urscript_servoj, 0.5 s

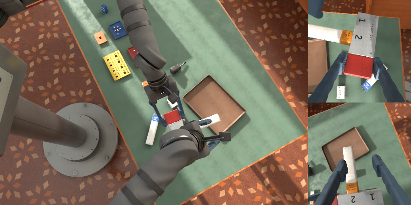R joints 91 19 -95 74 -118 62 17, 732 -1 271, 47 32 -82, 46 -88 -9, 54. L joints 92 38 -107 102 -114 44 -2, 607 47 213, 37 -49 -79, -86 -51 -8, 54. Camera 566 -124 1055, -4 25 -97, 99 11 -1
servoj([1.5909, 0.3354, -1.6633, 1.2855, -2.0633, 1.0870, 0.2906]) # right
rq_move(144) # right
servoj([1.6078, 0.6661, -1.8608, 1.7830, -1.9839, 0.7665, -0.0335]) # left
rq_move(144) # left

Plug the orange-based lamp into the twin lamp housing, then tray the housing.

servoj([1.6011, 0.3674, -1.6607, 1.3131, -2.0519, 1.0980, 0.2756]) # right
servoj([1.6074, 0.6680, -1.8601, 1.7854, -1.9871, 0.7644, -0.0305]) # left
rq_move(164) # left
